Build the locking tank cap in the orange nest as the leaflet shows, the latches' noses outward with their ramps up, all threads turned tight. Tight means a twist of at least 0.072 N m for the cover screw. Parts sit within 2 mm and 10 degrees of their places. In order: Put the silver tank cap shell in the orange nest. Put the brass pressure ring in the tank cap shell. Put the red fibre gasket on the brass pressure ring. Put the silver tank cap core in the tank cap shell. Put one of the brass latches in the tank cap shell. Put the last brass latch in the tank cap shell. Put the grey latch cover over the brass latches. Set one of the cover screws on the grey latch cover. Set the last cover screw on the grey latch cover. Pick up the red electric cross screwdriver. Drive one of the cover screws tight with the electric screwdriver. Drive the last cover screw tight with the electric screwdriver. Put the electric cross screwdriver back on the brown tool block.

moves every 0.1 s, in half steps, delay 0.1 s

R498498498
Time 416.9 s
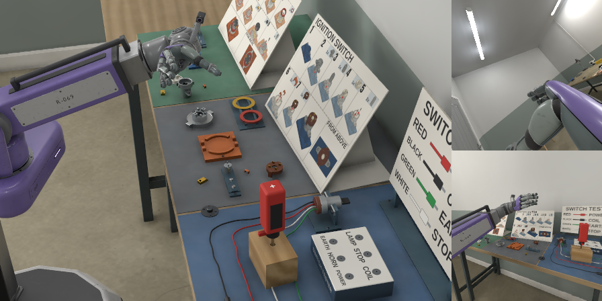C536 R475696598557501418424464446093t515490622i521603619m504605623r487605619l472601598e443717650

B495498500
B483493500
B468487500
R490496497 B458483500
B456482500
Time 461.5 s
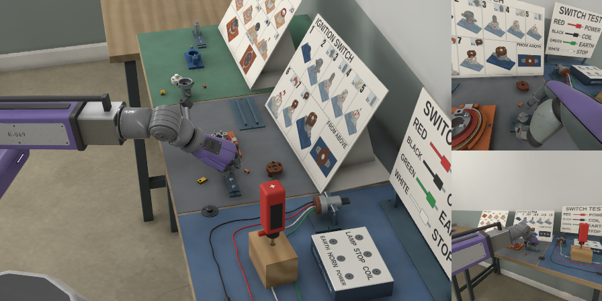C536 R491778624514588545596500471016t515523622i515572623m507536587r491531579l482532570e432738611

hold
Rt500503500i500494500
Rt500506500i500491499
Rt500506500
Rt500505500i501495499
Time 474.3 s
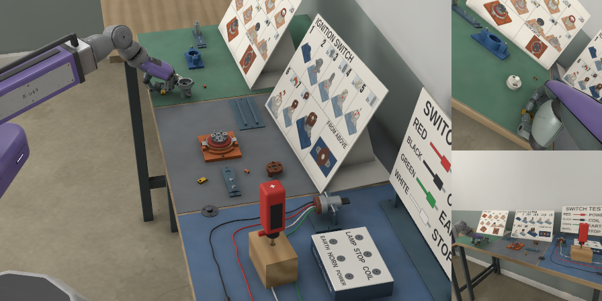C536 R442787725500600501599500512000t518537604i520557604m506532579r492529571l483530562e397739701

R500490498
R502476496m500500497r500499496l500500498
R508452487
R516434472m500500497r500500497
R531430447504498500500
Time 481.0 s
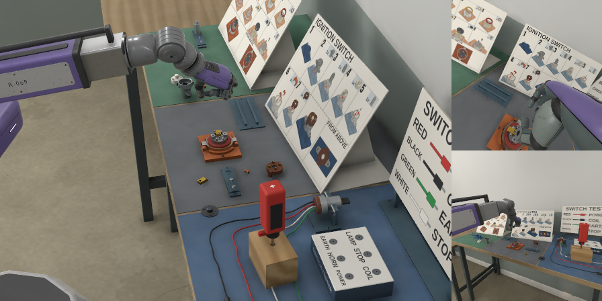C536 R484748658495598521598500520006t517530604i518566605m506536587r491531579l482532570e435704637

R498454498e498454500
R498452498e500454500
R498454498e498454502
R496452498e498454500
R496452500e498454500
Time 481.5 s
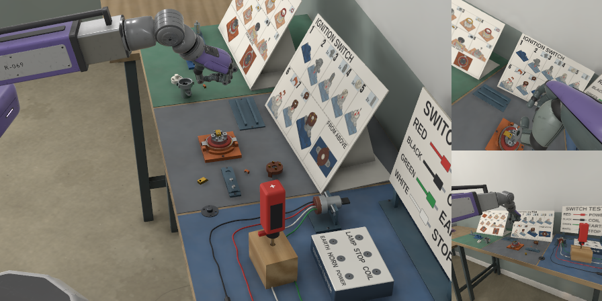C536 R484737658495598521598500519006t517530604i518566605m506536587r491531579l482532570e435693637

R498456500e500458500
R498468498e500468500
R498482498
hold
hold
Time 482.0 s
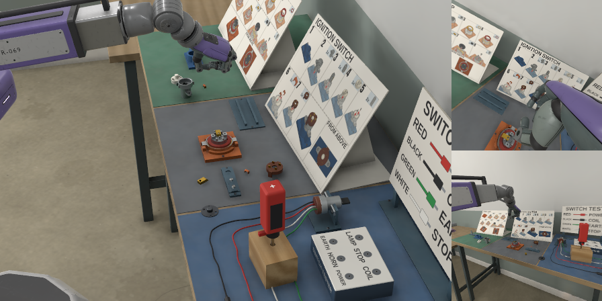C536 R484731658495598521598501520006t517530604i518566605m506536587r491531579l482532570e435686637

hold
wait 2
R498498496498496500500t500498500i499502500
R497502494496490498500
R495506487490482497500
R494510485486476496500
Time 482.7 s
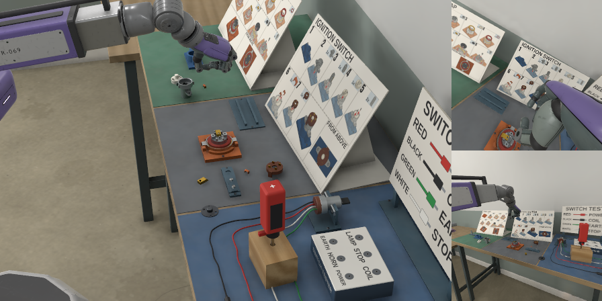C536 R484731657495598519597500524008t517528604i518567605m506536587r491531579l482532570e435686636

R494514481485470494500
R492516479485466494500
R493518477485464492500
R493518477487464492500
R491520475487464492500
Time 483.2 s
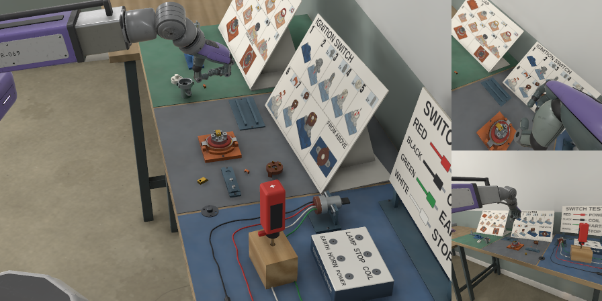C536 R483735653497600507589500546009t517528604i518568605m506537587r491531579l482532570e437688633

R491520475489464493500
R491520475491462493500
R491520475491462491500
R491522475493462491500
R491522473493462491500
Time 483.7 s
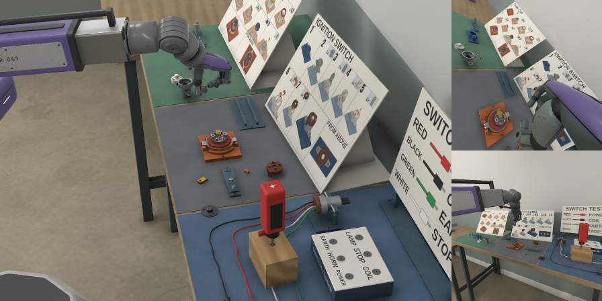C536 R481741646505600496567500574009t517528604i518568605m506537587r491531579l482532570e438693625

R491522473495462493500
R491522473495462493500
R491524473497460496500
R491524473498460496500
R491526471498460496500
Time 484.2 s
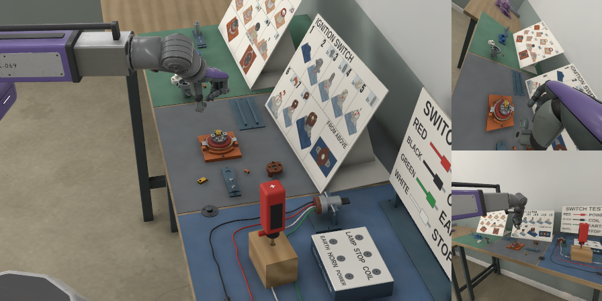C536 R480747640512599495539500592009t517528604i518568605m506537587r491531579l482532570e442699617

R491526473498460496500
R491526473500460498500
R491526471500460500500
R493528471500462502500
R493530471500462502500
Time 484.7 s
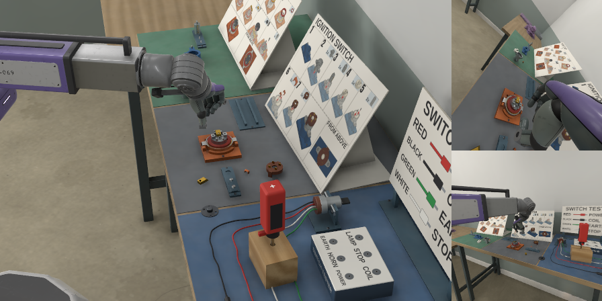C536 R478754633516599500506500600009t517528604i518568605m506537587r491531579l482532570e449705609

R493530473500460504500
R493530473500460504500
R493532473497460506500
R493532473497462506500
R493534473497462508500
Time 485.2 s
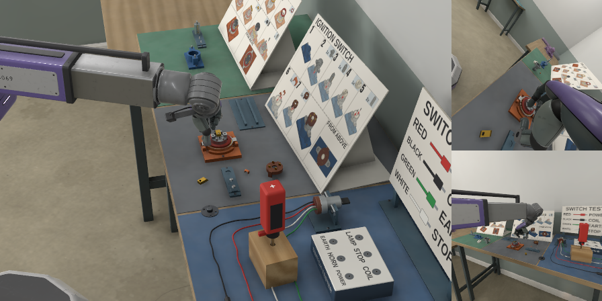C536 R477762628513599504475500597009t517528604i518568605m506537587r491531579l482532570e457710605

R495538473497462508500
R495542473495462509500
R495544475493462509500
R495550477493466509500
R494552481493470509500
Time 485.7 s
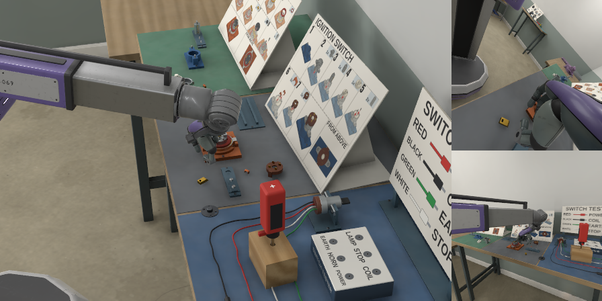C536 R476773621504600503443500582009t517528604i518568605m506537587r491531579l482532570e469721603

R495546487495480505500
R497532494498490504500
R498516498
hold
R498500500
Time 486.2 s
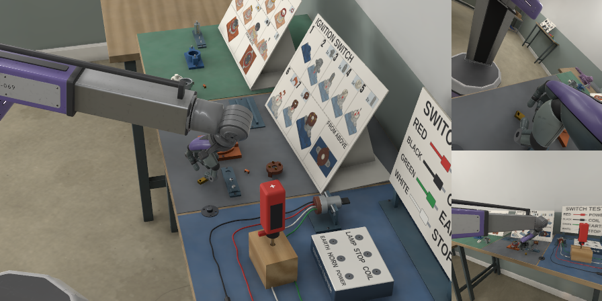C536 R475782618500600501433499574009t517528604i518568605m506537587r491531579l482532570e472728604

hold
hold
R496508500498500498500
R496520500
R496526500
R498522498
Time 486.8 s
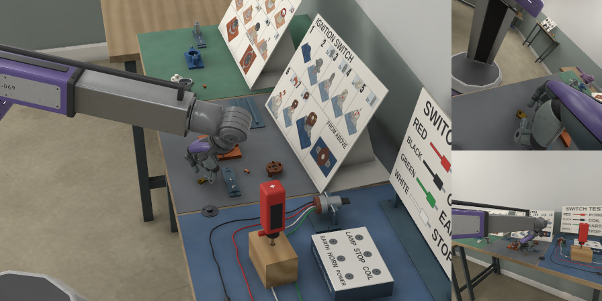C536 R475784618501600500433501575009t517528604i518568605m506537587r491531579l482532570e472729605

R498512498
hold
hold
Rt500503500i500497499
Rt500505500i501495499
hold
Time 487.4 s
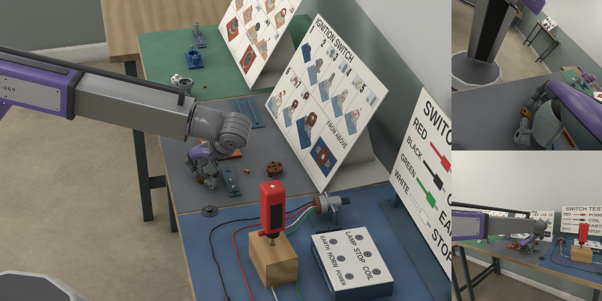C536 R475787618501600500433501575008t517528604i518567605m506537587r491531579l482532570e472732605

Ri501496500
Ri500496500
Rt500501500i500496499
Rt500502500i500495499
Rt500503500i501495499
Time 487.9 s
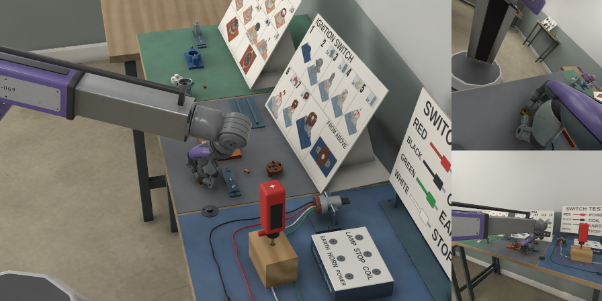C536 R475787618501600500433501575000t517533604i519560604m506536587r491531579l482532570e472732605

Rt500504500i501496499
Rt500501500i500499500
R498500500t500502498i500498498m500499499r500500498l500500499
Rt501503497i501497498m500498496r500499496l501499496
Ri501497498
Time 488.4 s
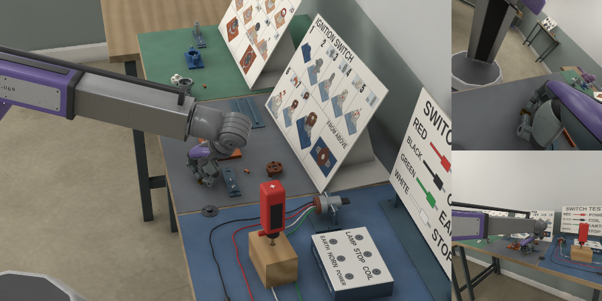C536 R475787618501600500433501575000t517536604i519557603m506536586r491531578l482532569e472732605

Rt501504498i501496498m500498496r500499496l502499496
Rt500503498m500498496r500499496l501500496
Rm500498496r500499496l501500496
Rm500499496r500499496l501499496
R498498500m501499496r500499496l501500497
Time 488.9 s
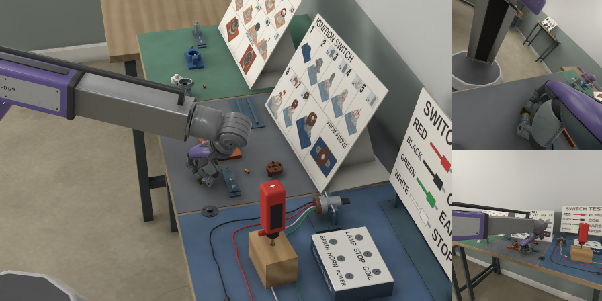C536 R475787618501600500433501575000t518537604i520557603m506533580r492530572l483531562e472732605

R498490500m501499496r500499496
R498478500500502500500
R500466504500510500500m500500497r500500496l500500499
R501462508500518502500
R502464514500528502500
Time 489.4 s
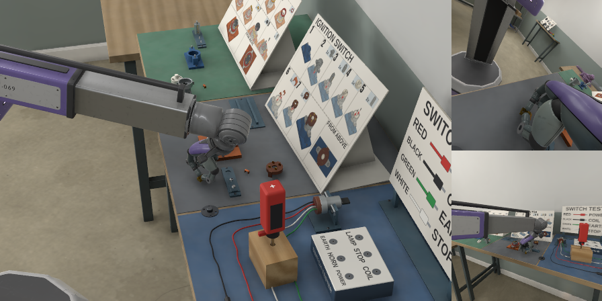C536 R475783619500600499436501577000t518537604i520557603m507532575r492529568l484531559e471727605

R504472517500536502500
R506476519500540500500
R506480519500540500500
R504482521500540500500
R504484519502540500500
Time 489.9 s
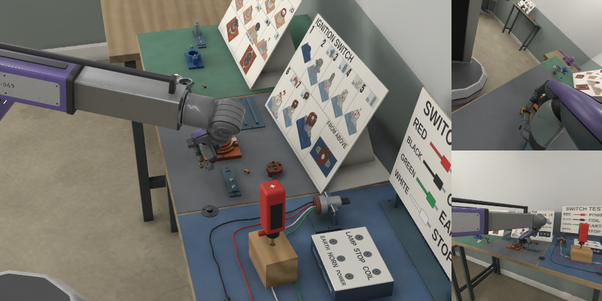C536 R477777623499600499463501593000t518537604i520557603m507532574r492529567l483531558e466723604

R504486519502540500500
R506488519502540502500
R504490519500538502500
R504490519500538500500
R504490519500540500500
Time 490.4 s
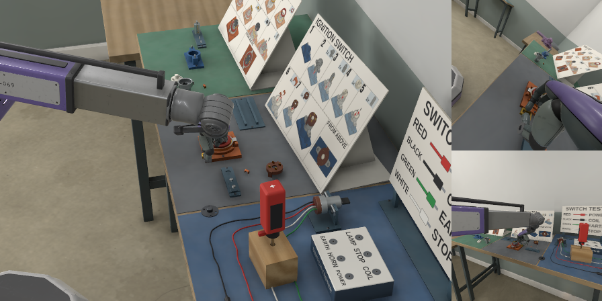C536 R478774628497600500496500600000t518537604i520557603m507532574r492529567l483531558e459721606

R506490521502540500500
R506492519502540500500
R504494519500540500500
R504494519500540500500
R504494519502540500500
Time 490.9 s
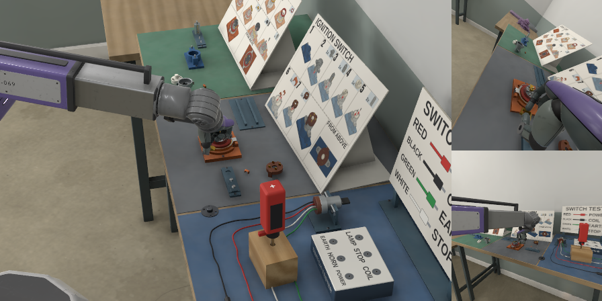C536 R480773633496600501527500596000t518537604i520557603m507532574r492529567l483531558e453720609

R504494519502540500500
R504494519502540500500
R504494519500538500500
R504496519500538500500
R506496519502540500500
